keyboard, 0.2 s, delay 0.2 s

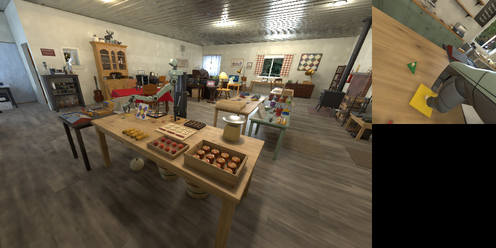R -914 698 2130, -1 100 0, -82 -1 -57, 9, tips 19 36 149, 21 77 150, 8 52 89, -13 48 79. Base. Camera 756, 1 38 92, 100 -3 0

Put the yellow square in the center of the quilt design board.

> f3
